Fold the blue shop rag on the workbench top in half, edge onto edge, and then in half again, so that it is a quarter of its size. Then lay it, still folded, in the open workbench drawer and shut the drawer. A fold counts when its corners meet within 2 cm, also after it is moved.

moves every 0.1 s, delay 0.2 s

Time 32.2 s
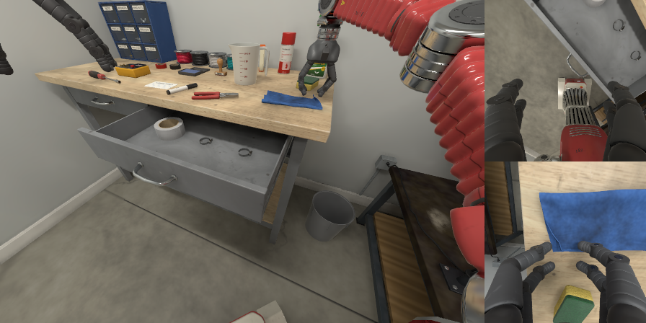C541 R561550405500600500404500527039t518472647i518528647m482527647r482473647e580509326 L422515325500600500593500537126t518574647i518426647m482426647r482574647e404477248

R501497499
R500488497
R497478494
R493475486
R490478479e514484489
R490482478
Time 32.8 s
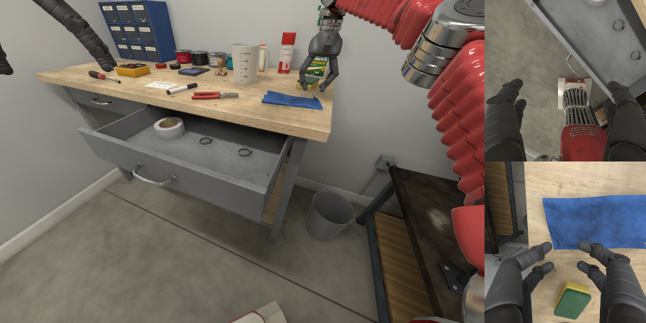C541 R559543402500600501404500527039t518473647i518528647m482527647r482473647e580506325 L422515325500600500593500537126t518574647i518426647m482426647r482574647e404477248

R490485481
R494492489
hold
hold
hold
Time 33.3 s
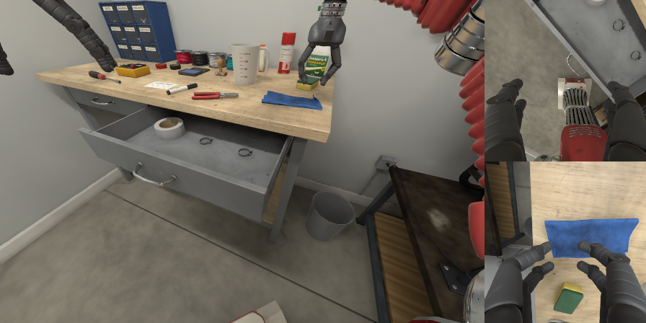C541 R556537394500600501404500527039t518473647i518528647m482527647r482473647e585501321 L422515325500600500593500537126t518574647i518426647m482426647r482574647e404477248

R495506504500499500500
R490515509500497500500
R487521512500497500500
R489521511500497500500
R495519506
R503516502
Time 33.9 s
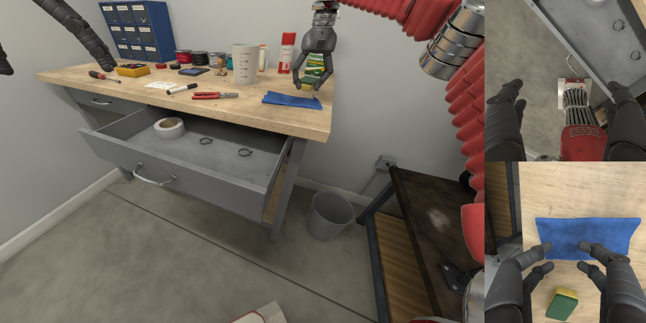C541 R552544398500600500403500524039t518473647i518528647m482527647r482473647e582504324 L422515325500600500593500537126t518574647i518426647m482426647r482574647e404477248

R510511499
R513506497
R512502496
R509501496
R505500498
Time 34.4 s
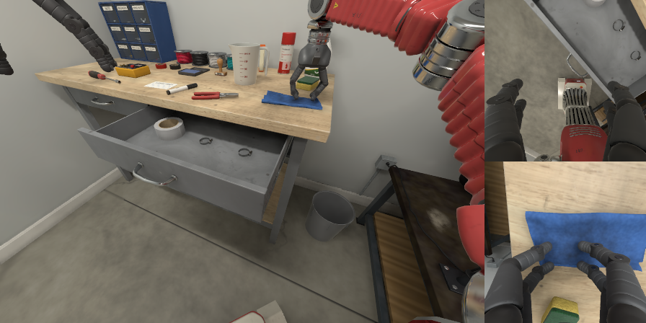C541 R554552399500600500403500522039t518473647i518528647m482527647r482473647e585508324 L422515325500600500593500537126t518574647i518426647m482426647r482574647e404477248

R502499499
hold
hold
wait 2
R500500499
R500501499
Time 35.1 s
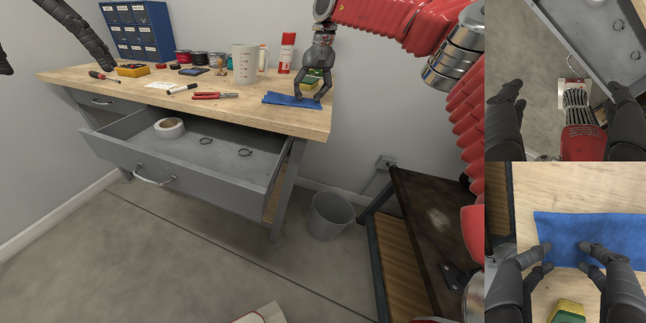C541 R556553399500600500403500523039t518473647i518528647m482527647r482473647e587508324 L422515325500600500593500537126t518574647i518426647m482426647r482574647e404477248

R501502499
R501503499
R500503499
hold
hold
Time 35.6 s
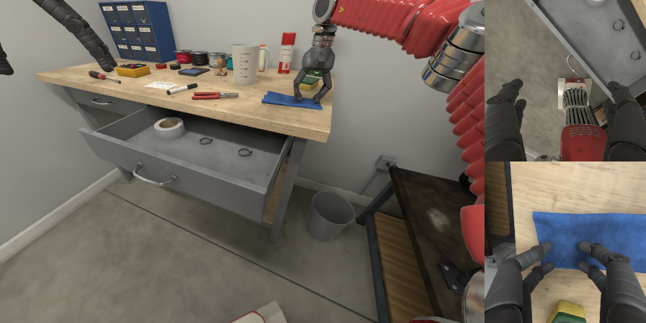C541 R556554399500600500403500522039t518473647i518528647m482527646r482473646e587509324 L422515325500600500593500537126t518574647i518426647m482426647r482574647e404477248

R501503500
Rt500501499i500499500
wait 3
Rr500500501
Rt500500501
R501501499m500500501
R501494499
R499485499
R494477497
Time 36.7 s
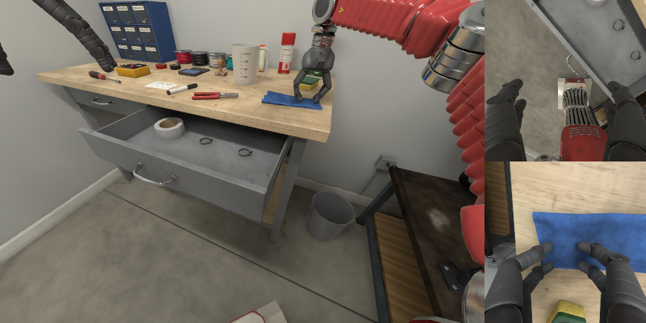C541 R556553399500600500403500523037t518473647i518527646m482527647r482473647e587508324 L422515325500600500593500537126t518574647i518426647m482426647r482574647e404477248

R490475495
R489479495i500501500m500500499
R489484496
R493491497r500500499
R498496498
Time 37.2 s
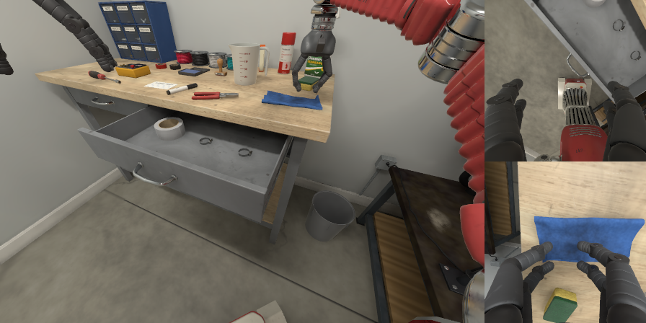C541 R552543397500600500403500522037t518473647i518527646m482527647r482473647e583505324 L422515325500600500593500537126t518574647i518426647m482426647r482574647e404477248

hold
hold
R490500500
R478501502500501500500
R469502503500502500500
R465503504500503500500
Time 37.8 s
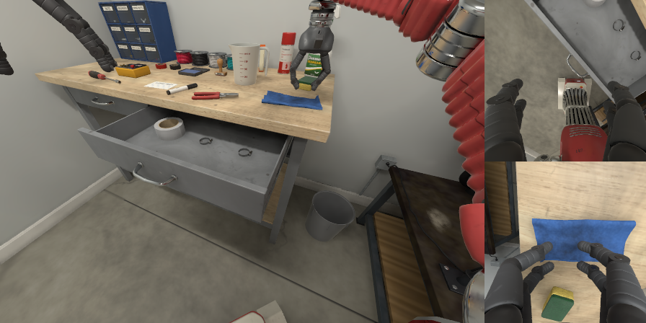C541 R548542397500600500403500523038t518473647i518527646m482527646r482473646e578504325 L422515325500600500593500537126t518574647i518426647m482426647r482574647e404477248

R465503504500503500500
R467504503
R475507501501501501500
R483510499
R491509497
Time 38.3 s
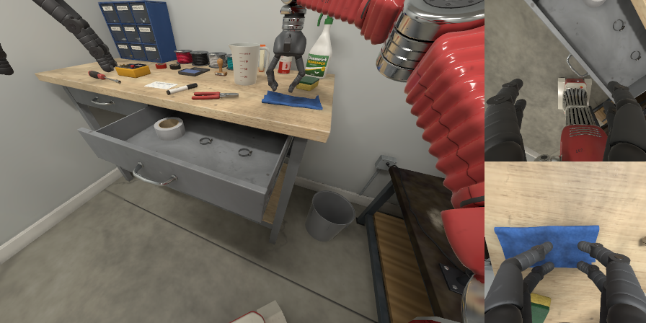C541 R531545399500600500404500527038t518473647i518527646m482527646r482473646e566505327 L422515325500600500593500537126t518574647i518426647m482426647r482574647e404477248

R494507496500500500500
R497505496
R498505495
R499504495
R499503494
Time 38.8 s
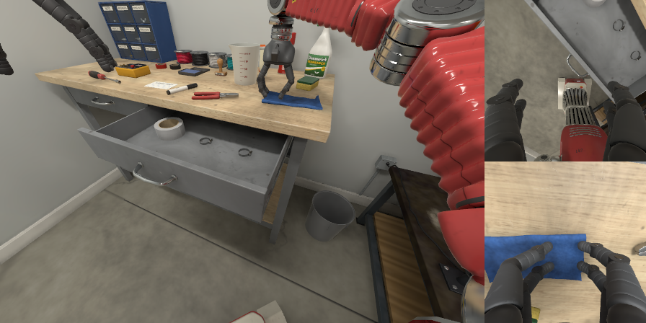C541 R525550398500600500404500527038t518473647i518527646m482527646r482473646e567507328 L422515325500600500593500537126t518574647i518426647m482426647r482574647e404477248

R498502495
R499502495
R499503496
R500503497
R500502498
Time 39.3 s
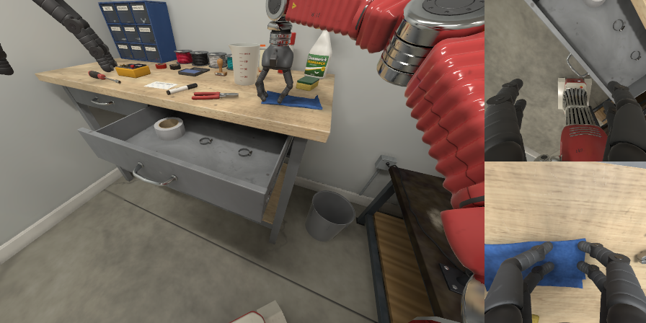C541 R524553396500600501404499527038t518473647i518527646m482527646r482473646e569507328 L422515325500600500593500537126t518574647i518426647m482426647r482574647e404477248

R501498499i500499500
R504489499
R510479499t500503499m500499500r500501500
R520475499t500502499
R530477500t500509497i500489497m500489497r500511497
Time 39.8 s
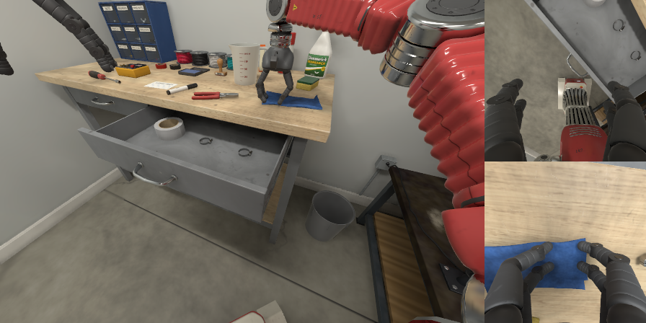C541 R525552395499600500404499527037t518473647i518527646m482527646r482473646e570506327 L422515325500600500593500537126t518574647i518426647m482426647r482574647e404477248

R536483500t500501500i500499500m500499500r500500501
R539487499t500502501i500497501m500498501r500502501e520493492
R542491498t500499501i500501501m500501501r500500501e523496492
R541494497t500506498i500489497m500490497r500511497
R536498497t500501500i500499500m500499500r500501500
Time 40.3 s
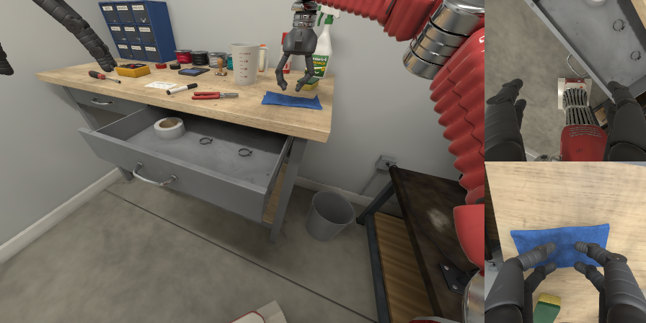C541 R541542395499600500404499527029t518478646i518523646m482523646r482476646e578503324 L422515325500600500593500537126t518574647i518426647m482426647r482574647e404477248

R527498497t500501501i500499501m500498501r500502501
R515498497t500506499i500491498m500492498r500509498
Rt500499501i500500501m500501501r500500501
Rt500499501m500501501
hold
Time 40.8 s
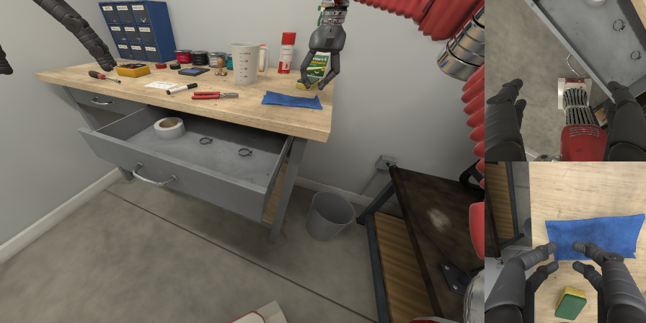C541 R557541394499600500404499527015t518484645i518515645m482515645r482485645e588503321 L422514325500600500593500537126t518574647i518426647m482426647r482574647e404477248

R501500499500499500500
R506507495500494500500
R511515491500489500500
R510518491500491500500
R506517494500494500500
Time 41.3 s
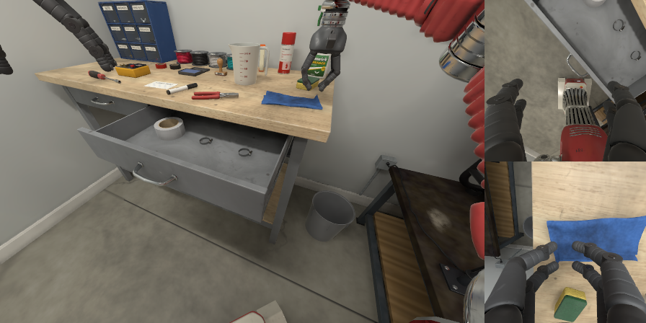C541 R558543394500600500403500523022t518481647i518519647m482519647r482481647e590504320 L422515325500600500593500537126t518574647i518426647m482426647r482574647e404477248

R502509498
R501502499
hold
hold
R500499499
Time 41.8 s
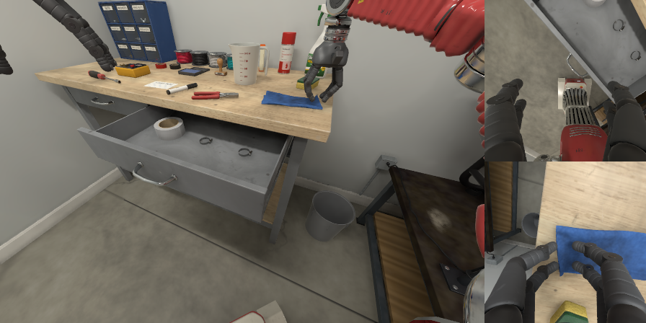C541 R561550391500600500401500514022t518481647i518519647m482519647r482481647e597507319 L422514325500600500593500537126t518574647i518426647m482426647r482574647e404477248

R500502499
R500506499
R501508499
R501508499
R500506499
R500504499
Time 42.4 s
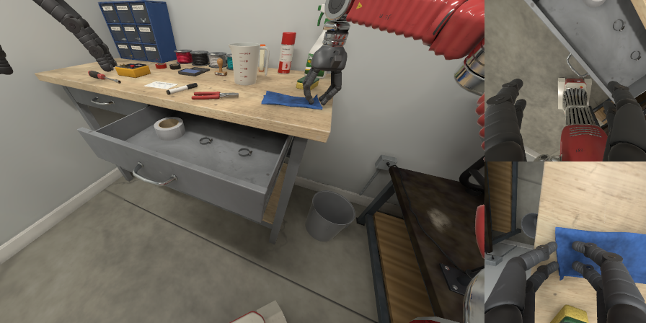C541 R561553391500600500401500514022t518481647i518519647m482519647r482481647e598509319 L422514325500600500593500537126t518574647i518426647m482426647r482574647e404477248

R501504500
Ri500502501m500502501
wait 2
Ri500503501
Rm500503501
Rt500500499r500500499
hold
Ri500504501
R501503499m500504501
R501503499500500499500i500501501m500501501
Rt500503501i500497501m500497501r500503501
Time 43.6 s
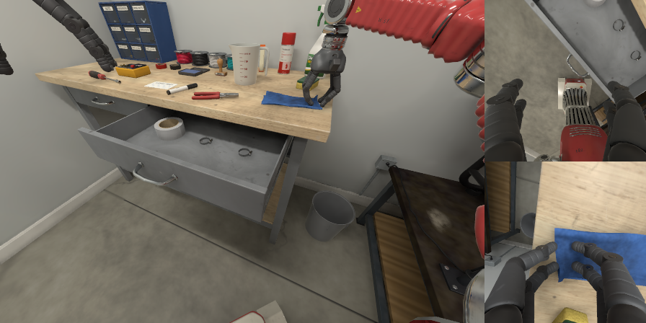C541 R561554392499600501401499514021t518481646i518518646m482518646r482481646e598509319 L422515325500600500593500537126t518574647i518426647m482426647r482574647e404477248

hold
Rt500504501i500497501m500496501r500504501
Rt500505498i500494498m500494498r500507497
Rt500517493i500478491m500478490r500523490
Rt500525487i500467481m500467481r500534480
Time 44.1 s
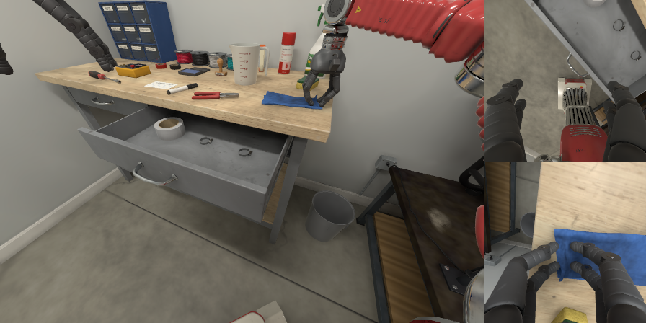C541 R561554391499600501401499514016t518483647i518515646m482515646r482483647e598509319 L422514325500600500593500537126t518574647i518426647m482426647r482574647e404477248

Rt500525485i500466478m500466478r500534478
R501502500t500524486
hold
R501503500
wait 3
R497493500
R492483502500501500500
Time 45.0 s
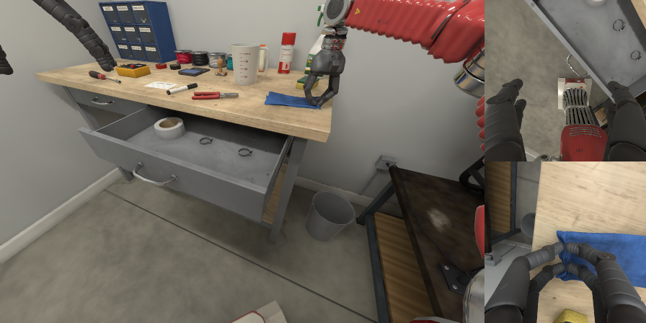C541 R561555391500600501401500514000t519491644i518507643m482507643r482492643e598509319 L422514325500600500593500537126t518574647i518426647m482426647r482574647e404477248

R485476503500502500500
R480475503500503500500
R475479505500504500500
R472486507500504500500
R469491507500505500500
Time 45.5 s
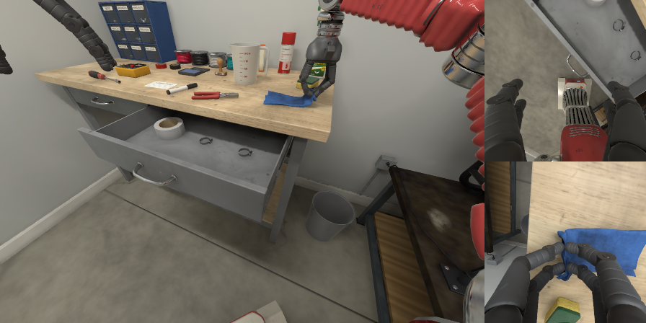C541 R553545393500600500402500517000t519491644i518507643m482507643r482492643e588505322 L422514325500600500593500537126t518574647i518426647m482426647r482574647e404477248

R469495507501505500500
R469501507501505500500
R470506507500505500500
R472510506500504500500
R474511505501504500500
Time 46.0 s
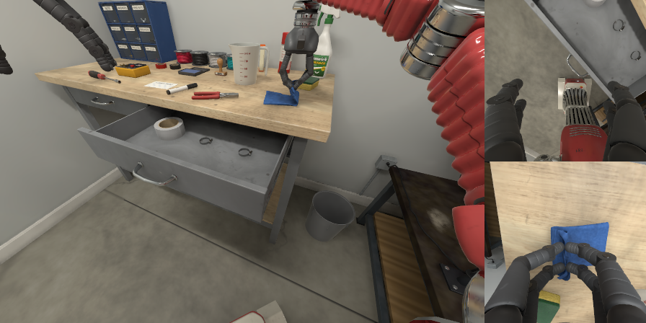C541 R538543397500600500403500525000t519491644i518507643m482507643r482492643e574504326 L422514325500600500593500537126t518574647i518426647m482426647r482574647e404477248

R480510504
R486509503500501501500
R493505501i500468479
R498501500
hold
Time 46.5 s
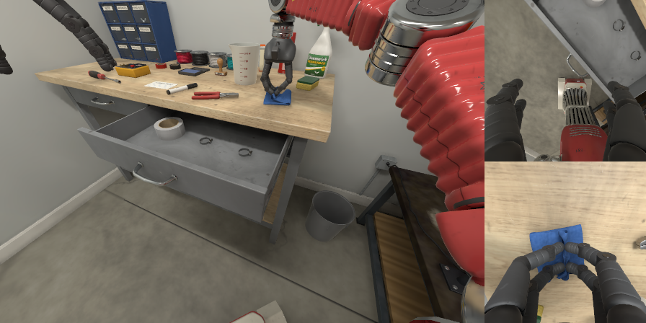C541 R525550400500600500405500531000t519491644i518507643m482507643r482492643e563507329 L422514325500600500593500537126t518574647i518426647m482426647r482574647e404477248

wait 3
R501498499
hold
R501498500
hold
hold
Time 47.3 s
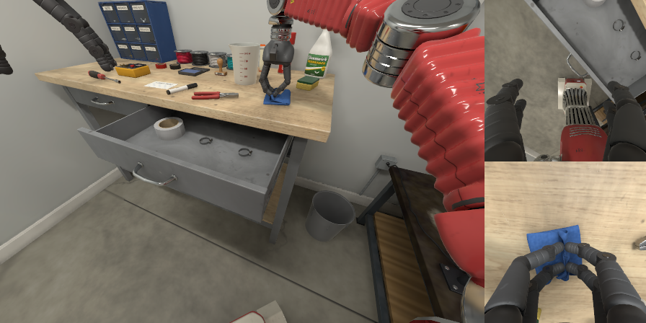C541 R525550400499600500405499531000t519491644i518507643m482507643r482492643e563507329 L422514325500600500593500537126t518574647i518426647m482426647r482574647e404477248

hold
R499499497500499500500
R498499496500497500500
R498499496500496500500
R498499497500496500500t500523487i500469480r500532479
R499499498t500514493i500479489m500478488r500522488
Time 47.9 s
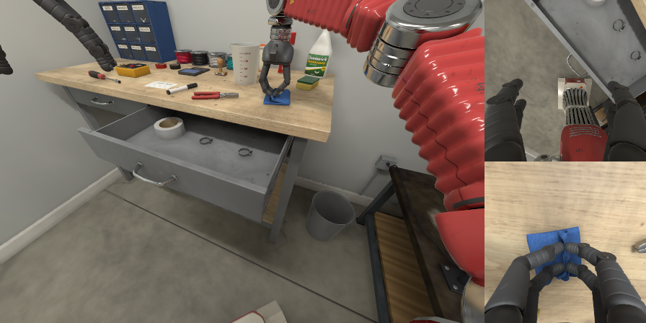C541 R524550399500600500404500527000t519491644i518507643m482507643r482492643e564507329 L422514325500600500593500537126t518574647i518426647m482426647r482574647e404477248

Rt500495500i500503500m500502499r500499499
Rt500481502i500520503m500519503r500481503
Rt500479502i500524503m500523503r500478503
Rt500484502i500521503m500521503r500480503
Rt500494501i500509501m500509501r500491501
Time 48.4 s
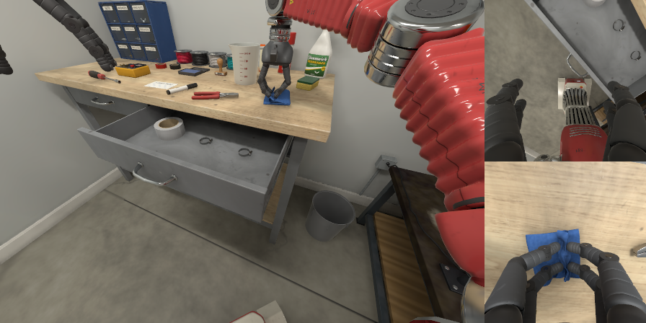C541 R524550399500600500403500526028t519476646i518520645m482520646r482479646e564507328 L422514325500600500593500537126t518574647i518426647m482426647r482574647e404477248

Rt500499500r500498500
Rt500501500
hold
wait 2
R496497502501500504500
R492496504503500508500t500499500
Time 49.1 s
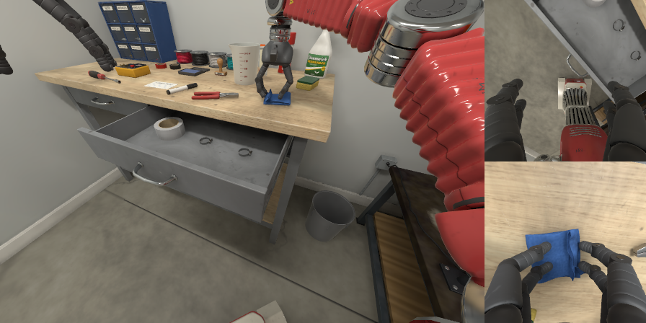C541 R524550399500600500403500526042t519471646i518529646m482530647r482471646e564507329 L422514325500600500593500537126t518574647i518426647m482426647r482574647e404477248

R491497505503500510500
R490497507503500510500
R486498508502500507500
R483499509501500503500
R483501507501500501500
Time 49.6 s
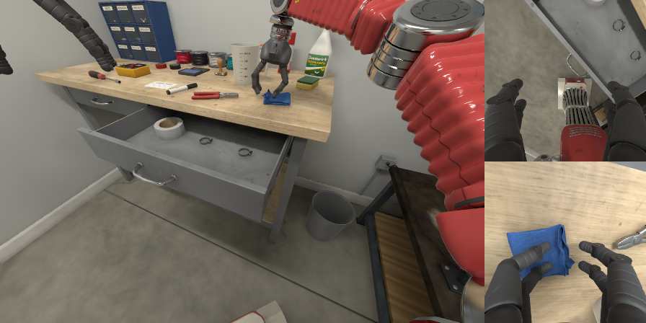C541 R519549402485599504405484525043t519470646i518529646m482530647r482471646e566508329 L422514325500600500593500537126t518574647i518426647m482426647r482574647e404477248

R487503505
R492504503
R494504501
R497503500
R500499500
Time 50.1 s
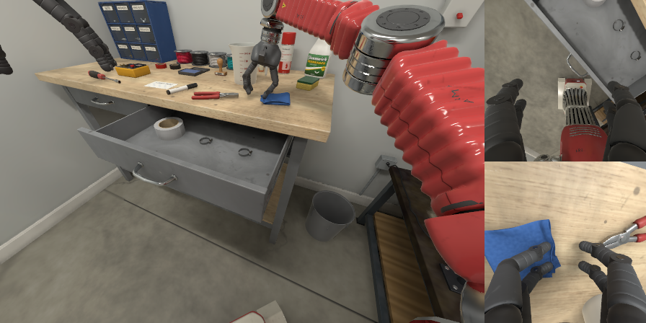C541 R511552405483598505405483525043t519470646i518529646m482530647r482471646e556511330 L422514325500600500593500537126t518574647i518426647m482426647r482574647e404477248

R501490499499499497500
R502481499499498494500
R503479497499492494500
R506483495500482495500e461502495
R508488494501474496500e476501496
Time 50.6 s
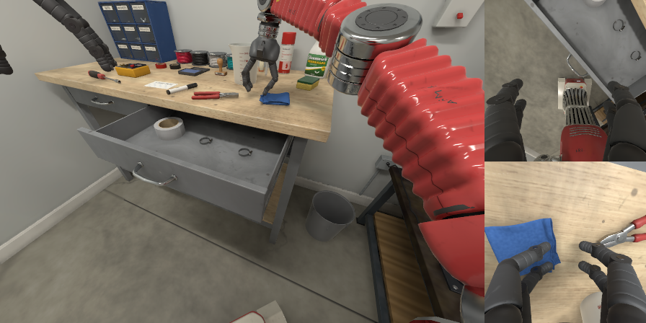C541 R512546405489599503403489520043t519470646i518529646m482530647r482471646e544511329 L422514325500600500593500537126t518574647i518426647m482426647r482574647e404477248

R511488494501468497500e488499497
R514489494501461497500
R515489494502456496500
R515490493502455497500
R514491493501456497500
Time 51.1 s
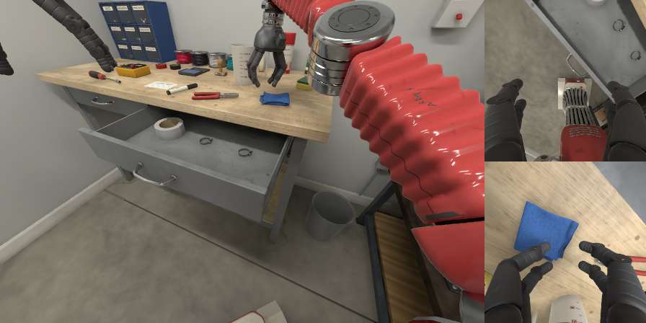C541 R518541403495600500410496457043t519470646i518529646m482530647r482471646e542509328 L422515325500600500593500537126t518574647i518426647m482426647r482574647e404477248

R514491493501456497500i500501500r500499500e519489497
R512493494501457498500
R513495494501457499500t500499500m500501500
R512497495500456500500r500499500
R511498496500456500500i500501500
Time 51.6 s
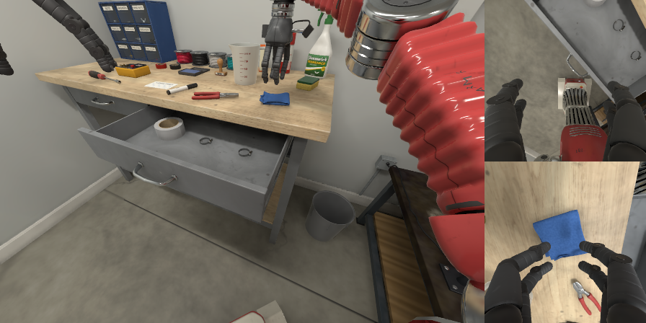C541 R526537400500600500473500404044t519470646i518530646m482530647r482470646e556503327 L422515325500600500593500537126t518574647i518426647m482426647r482574647e404477248

R511499497500457500500t500499500m500501500r500498500
R512499496500456500500i500501500m500501500r500499500
R512499496500456500500t500499500i500502500m500502500r500498500
R511498496500456500500r500499500
R511499497500457500500t500498500r500499500
